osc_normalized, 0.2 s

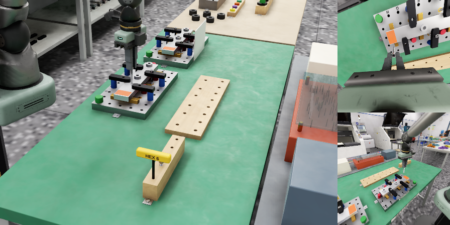R 233 -352 986, 0 -1 -100, 99 15 0, 11. Base. Camera -694 -1235 1547, 68 53 -50, 63 -78 3

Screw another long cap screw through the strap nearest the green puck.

[0.149, 0.242, 0.011, 0.010, 0.003, 0.435, 0.99, 0.000, 0.000, 0.000]
